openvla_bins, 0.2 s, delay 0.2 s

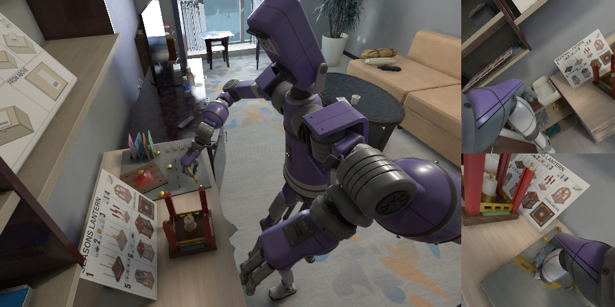R -186 98 1198, 4 77 63, -82 39 -42, 0, tips 15 39 125, 21 55 124, 3 54 125, -10 40 66. L 85 197 433, 4 77 63, 97 -17 15, 96, tips 15 12 123, 21 -106 124, 4 -106 125, -13 -107 122. Base. Camera 893, -4 -77 -63

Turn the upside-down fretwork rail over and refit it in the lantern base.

126 110 113 128 128 128 0 128 128 128 128 128 128 128 128 128 128 128 128 128 128 128 128 128 128 255 128 128 128 128 128 128 128 128 128 128 128 128 128 128 128
